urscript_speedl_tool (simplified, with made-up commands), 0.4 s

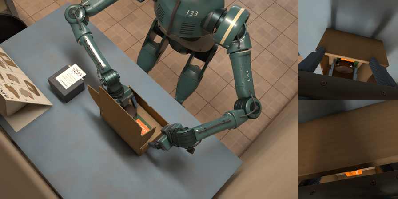R 20 1326 588, 34 88 -33, 71 -1 70, 99. L 164 1265 462, -34 88 34, -71 0 -71, 100. Base. Camera 1359, 8 89 44, 100 -9 0

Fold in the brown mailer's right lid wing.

right: speedl(in_tool([-0.014, 0.000, -0.027, 0.00, 0.01, 0.00]), a=5)
right: rq_move(25)
left: speedl(in_tool([0.004, 0.000, 0.008, 0.00, 0.00, 0.00]), a=5)
left: rq_move(23)
set_base([0.000, 0.000, 0.000])
